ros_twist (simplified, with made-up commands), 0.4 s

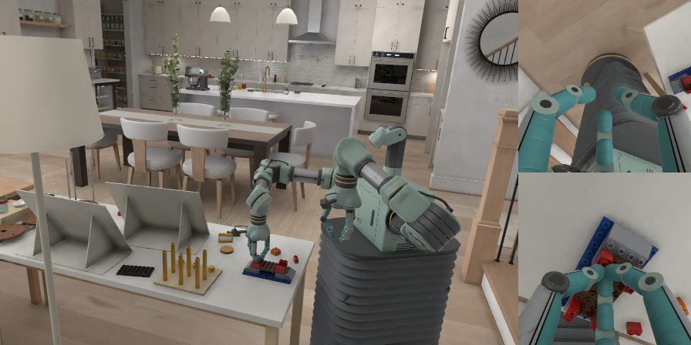R 479 -110 66, -1 1 -100, -50 -87 0, 0, tips 0 -8 146, 7 4 146, -5 4 146. L 330 270 342, 0 0 -100, 87 -48 0, 24, tips 0 19 147, 18 -10 147, -18 -10 147. Base. Camera 799 1227 833, -22 -93 -29, -98 21 5

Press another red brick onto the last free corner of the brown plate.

right_twist: {linear: {x: 0.014, y: -0.043, z: 0.047}, angular: {x: -0.03, y: 0.00, z: -0.25}}
right_gripper: {position: 0.018}
right_thumb: {thumb_x: 0.000, thumb_y: -0.023, thumb_z: 0.005}
right_index: {index_x: 0.026, index_y: 0.015, index_z: 0.009}
right_middle: {middle_x: -0.028, middle_y: 0.017, middle_z: 0.009}
left_twist: {linear: {x: 0.000, y: 0.000, z: 0.000}, angular: {x: 0.00, y: 0.00, z: 0.00}}
left_gripper: {position: 0.024}
left_thumb: {thumb_x: 0.000, thumb_y: 0.000, thumb_z: 0.000}
left_index: {index_x: 0.000, index_y: 0.000, index_z: 0.000}
left_middle: {middle_x: 0.000, middle_y: 0.000, middle_z: 0.000}
cmd_vel: {linear: {x: 0.000, y: 0.000}, angular: {z: 0.000}}
